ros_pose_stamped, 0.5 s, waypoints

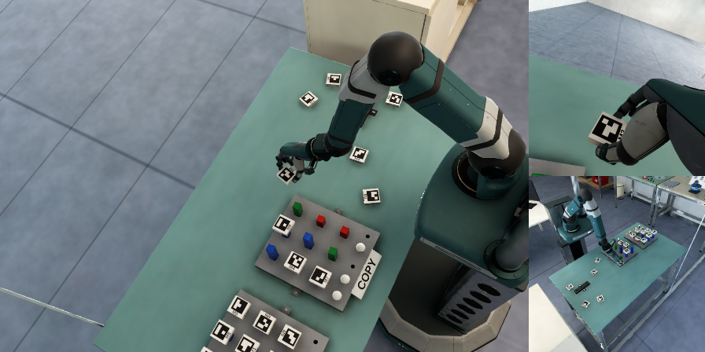R 530 158 108, 9 38 -92, 98 -21 1, 27, tips 15 17 124, 15 73 125, 6 45 63. Base. Camera 86 622 1322, 36 -31 -88, -82 -55 -15
pose: {position: {x: 0.5296, y: 0.1585, z: 0.1077}, orientation: {x: -0.762, y: -0.616, z: -0.159, w: 0.122}}
gripper: {position: 0.0269}
thumb: {thumb_x: 0.0148, thumb_y: 0.0169, thumb_z: 0.1243}
index: {index_x: 0.0150, index_y: 0.0730, index_z: 0.1251}
middle: {middle_x: 0.0063, middle_y: 0.0446, middle_z: 0.0629}
base: {forward: 0.0000, left: 0.0000, turn_left: 0.000}

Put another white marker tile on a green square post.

pose: {position: {x: 0.4100, y: 0.3353, z: 0.1236}, orientation: {x: -0.611, y: -0.764, z: -0.134, w: 0.156}}
gripper: {position: 0.0121}
thumb: {thumb_x: 0.0156, thumb_y: 0.0265, thumb_z: 0.1230}
index: {index_x: 0.0161, index_y: 0.0633, index_z: 0.1234}
middle: {middle_x: 0.0063, middle_y: 0.0451, middle_z: 0.0635}
